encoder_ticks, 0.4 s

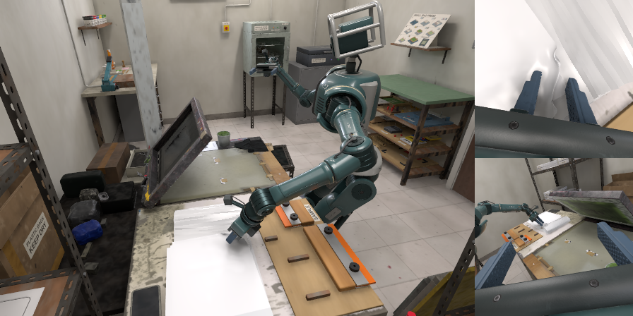R joints 44 41 -1 92 -55 88 -42, 467 -229 375, 7 100 -7, 100 -8 -5, 110. L joints 100 104 -122 76 -59 48 -60, 335 652 30, 49 -14 -86, -29 -96 -1, 34. Torso joints 369. Base. Camera 88 1324 701, 28 -84 -47, -95 -31 -2
2550,2512,2039,3089,1423,3052,1568,110,3186,3226,656,2912,1381,2594,1368,34,369,0,0,2048

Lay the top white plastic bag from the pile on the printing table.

2549,2512,2039,3089,1423,3053,1568,110,3182,3235,679,2922,1364,2608,1382,34,369,0,0,2048
